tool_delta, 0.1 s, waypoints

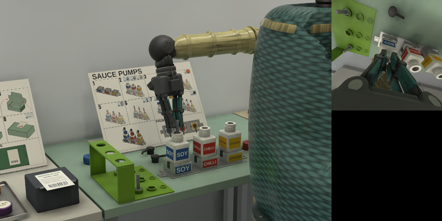R 21 500 1636, 15 96 -25, 87 0 50, 13. Camera 660, 0 27 96, 100 1 0

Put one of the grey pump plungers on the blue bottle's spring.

R500500501500499500510
